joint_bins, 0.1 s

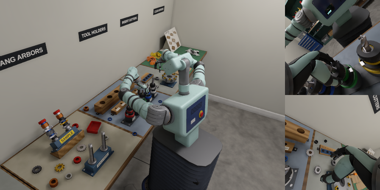R joints 72 85 -39 107 101 -105 93, 554 -364 235, 0 0 -100, 93 -36 0, 58, tips 13 4 104, 20 74 106, 5 74 105. L joints 96 16 -61 59 156 -119 -47, 470 -79 131, 0 0 -100, 89 46 0, 45, tips 12 -9 105, 20 -67 105, 5 -67 105. Torso joints 183. Base. Camera -407 944 1002, 55 -64 -55, -73 -68 6

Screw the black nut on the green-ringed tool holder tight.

128 128 128 128 128 128 128 183 128 128 128 128 128 128 128 128 128 121 140 130 150 106 160 151 151 128 130 128 128 127 128 128 126 128 128 128 128 128
